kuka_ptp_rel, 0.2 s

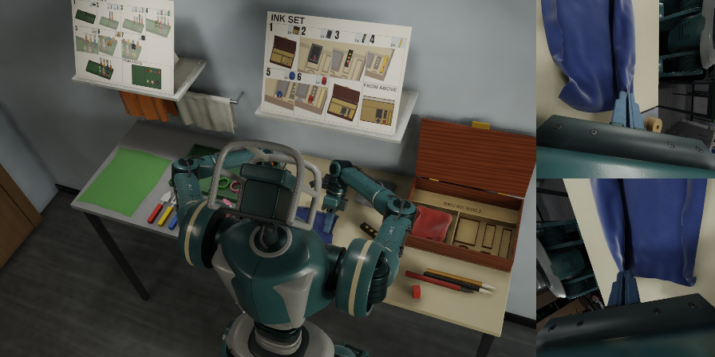R joints 67 4 -87 59 104 -98 -36, 384 13 37, -63 6 -78, 78 4 -63, 2. L joints 72 43 -97 75 119 -92 -71, 384 222 39, -63 -30 -72, -78 25 58, 2. Torso joints 429. Base. Camera -568 -419 1512, 56 36 -75, 39 -91 -15

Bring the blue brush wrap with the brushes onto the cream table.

R: PTP_REL {A1 0.90, A2 0.86, A3 -1.97, A4 2.48, A5 -0.80, A6 3.16, A7 1.35}
R: GRIP(5.3)
L: PTP_REL {A1 -0.38, A2 1.49, A3 0.34, A4 2.07, A5 -1.24, A6 3.19, A7 0.53}
L: GRIP(0.0)
